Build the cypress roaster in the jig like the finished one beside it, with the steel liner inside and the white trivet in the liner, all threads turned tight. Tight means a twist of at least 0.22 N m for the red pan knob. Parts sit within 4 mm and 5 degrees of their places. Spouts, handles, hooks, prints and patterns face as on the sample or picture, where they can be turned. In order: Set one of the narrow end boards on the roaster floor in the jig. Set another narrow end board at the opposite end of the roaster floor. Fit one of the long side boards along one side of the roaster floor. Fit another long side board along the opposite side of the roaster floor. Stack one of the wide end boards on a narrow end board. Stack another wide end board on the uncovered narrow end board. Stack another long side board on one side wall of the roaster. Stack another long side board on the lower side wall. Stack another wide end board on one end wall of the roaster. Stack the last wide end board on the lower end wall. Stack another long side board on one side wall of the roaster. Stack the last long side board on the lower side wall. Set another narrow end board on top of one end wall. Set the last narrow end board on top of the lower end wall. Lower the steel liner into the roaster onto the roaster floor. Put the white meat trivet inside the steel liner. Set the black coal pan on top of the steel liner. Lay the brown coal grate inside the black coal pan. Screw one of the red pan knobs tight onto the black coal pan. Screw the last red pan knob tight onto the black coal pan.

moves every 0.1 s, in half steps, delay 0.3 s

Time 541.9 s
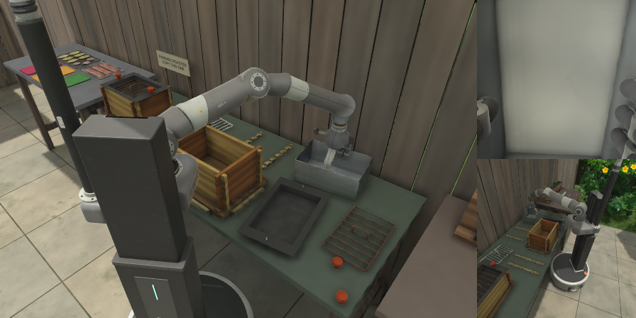C536 R594730550500600500554500584127t500426677i530575679m500576679r470576679e506624524

Rt500483495i500512497m500515494r500514495
Rt500478493i500512497r500514495
hold
Rt500482495i500499499m500500499r500500499
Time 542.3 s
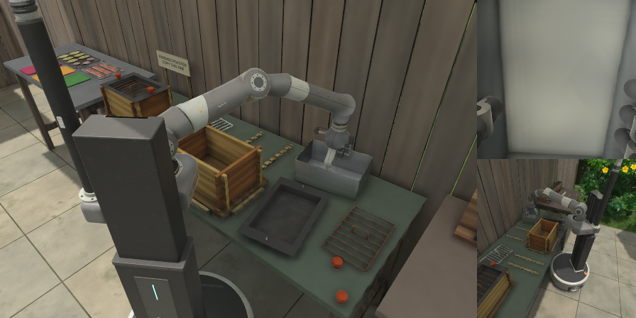C536 R594730550499600499554501584128t500430679i530581679m500580678r470580678e506625524

Rt500477492i500500498
Rt500474490i500502497m500502499
R500492500t500474490i500507496m500508498r500507497
R500482500498500501500t500474490i500515495m500513497r500514496
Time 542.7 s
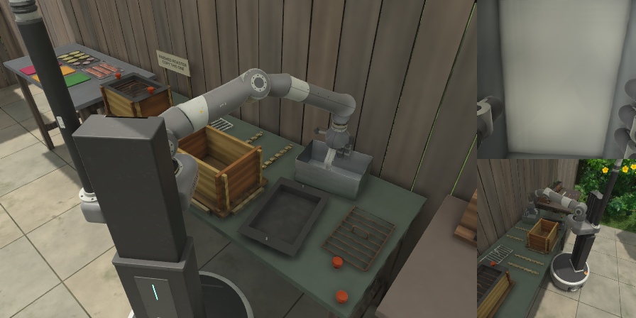C536 R594730550500600500554500584125t500426678i530575679m500575679r470575679e506624524

R500476500m500517495r500517495
R498474501498500501500
R498480501499500503500
hold
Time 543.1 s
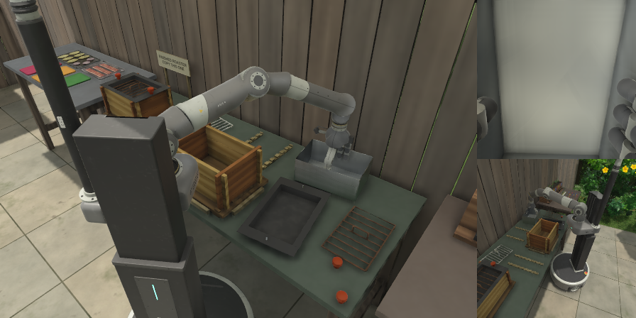C536 R594727550500600500555501584128t500424677i530573679m500575680r470574680e506623524

hold
hold
hold
hold
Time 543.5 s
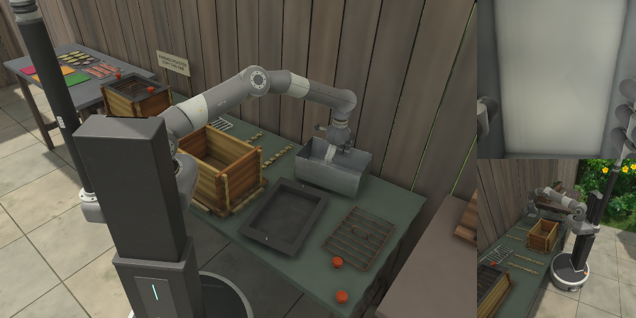C536 R594726550499600499554501584127t500425677i530574679m500575680r470575679e506622523

R500478500e494492505
R500456500
R498430501
R497412499500502500500
R498396501
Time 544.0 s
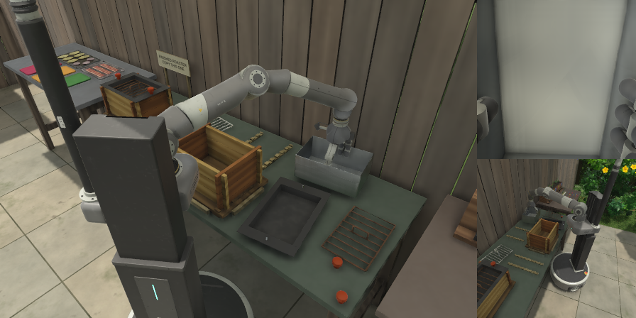C536 R594720550499600499554501584127t500425677i530574679m500575680r470575679e505620524

R494390501
R486392498
R474394497500502500500
R455402500e451430509
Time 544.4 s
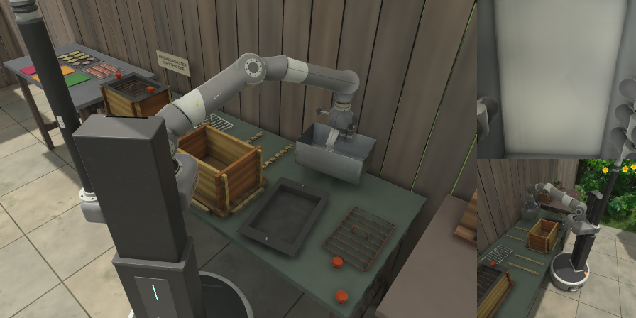C536 R593701550499600500555501583127t500425677i530574679m500575680r470575679e502609523

R437412500498502501500e437426512
R421428499498504501500
R410444498500506500500
R398464498
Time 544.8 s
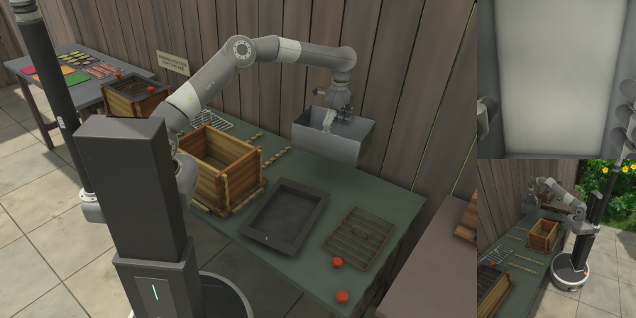C536 R582678550499600500557501582127t500425677i530574679m500575680r470575679e491593524

R393480500498504501500
R392490498
R392496498499504503500e418448492
R391496497
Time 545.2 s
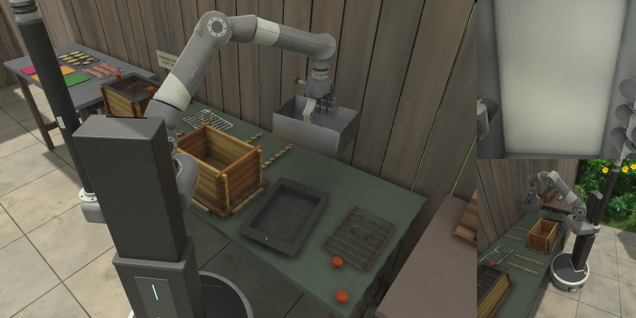C536 R563672550500600500559500580127t500425677i530574679m500575680r470575679e472575524

R392496498498504501500
R392496498
R392498498498502501500
R392498498499502503500
